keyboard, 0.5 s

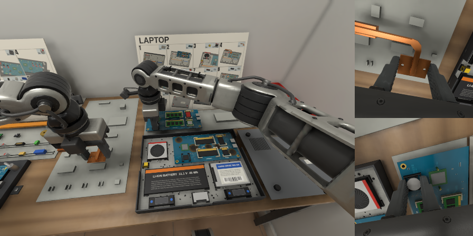R -85 405 362, 1 100 0, -8 1 100, 21. L -228 357 204, 0 100 0, 99 0 10, 48. Base. Head -6 46. Camera 440, 0 72 70, 100 0 0

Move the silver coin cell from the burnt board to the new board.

R> r5 z15 L> x6
